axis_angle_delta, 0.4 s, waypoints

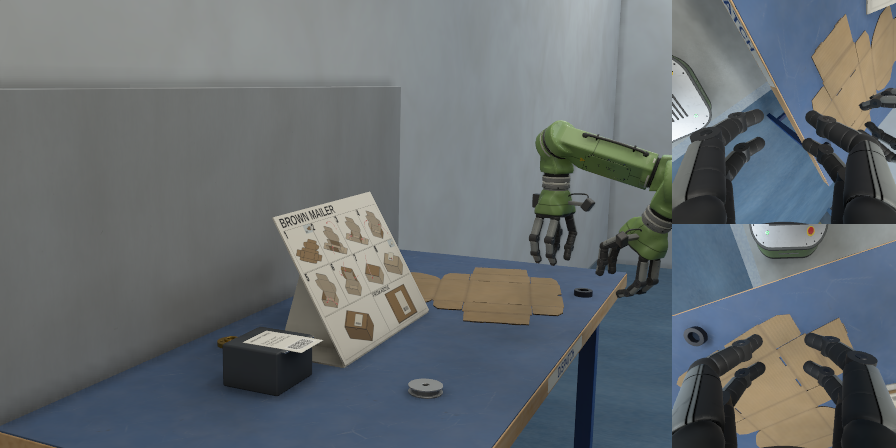R 542 -36 973, 0 0 -100, 0 100 0, 46, tips 18 -31 146, 18 31 147, -18 31 147, -18 -31 147. L 362 29 958, 51 -14 -85, 82 -22 53, 46, tips 18 31 146, 18 -31 146, -18 -31 146, -18 31 146. Base. Camera -330 1622 1350, 67 -72 -17, -73 -68 0

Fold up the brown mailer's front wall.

right position: 0.1 -0.3 -0.1; rotation: 0.84 0.54 0.01 0.2; thumb: 0.0 0.0 0.0; index: 0.0 0.0 0.0; middle: 0.0 0.0 0.0; ring: 0.0 0.0 0.0
left position: 0.1 -0.3 0.0; rotation: 0.92 0.39 -0.05 0.2; gripper: 4.6; index: 0.0 0.0 0.0; middle: 0.0 0.0 0.0; ring: 0.0 0.0 0.0
base: 3.6 -8.0 5.9
